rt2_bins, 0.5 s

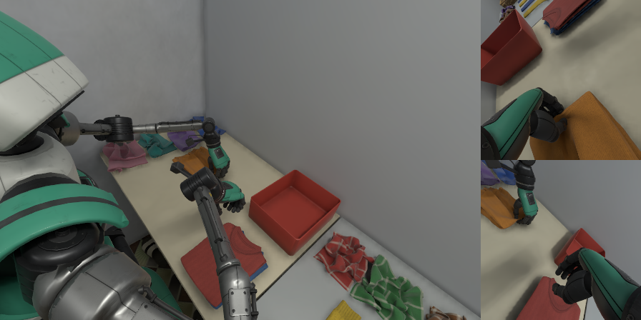R 401 -161 147, 0 0 -100, 99 16 0, 15, tips 15 32 124, 21 62 125, 4 62 125, -12 63 122, -28 64 109. L 555 96 16, -2 28 -96, -5 96 28, 2, tips 16 -42 121, 20 -58 124, 4 -60 124, -12 -59 122, -27 -60 109. Base. Camera 110 -499 707, 55 54 -63, 74 -67 8

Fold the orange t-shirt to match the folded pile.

0 128 128 128 128 128 128 214 128 128 128 128 128 128 128 128 128 128 128 128 128 128 128 128 129 128 127 127 128 254 129 126 127 128 130 128 128 129 128 128 130 128 128 131 128 128 128 128
